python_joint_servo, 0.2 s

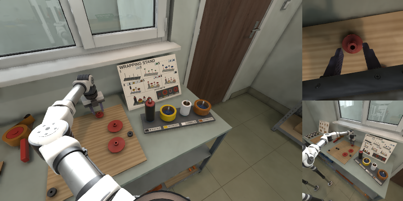R joints -70 88 97 55 88 82 153, 739 449 58, 2 0 -100, 67 -75 1, 42. Torso joints 580. Base. Camera 252 17 658, 72 15 -67, 20 -98 0
arm.servo_j([-1.218, 1.532, 1.685, 0.963, 1.530, 1.438, 2.669])
arm.gripper.move(0.042)
torso.move(0.580)
base.move(0.000, 0.000, 0.000)

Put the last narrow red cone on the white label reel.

arm.servo_j([-1.213, 1.510, 1.696, 0.952, 1.540, 1.417, 2.672])
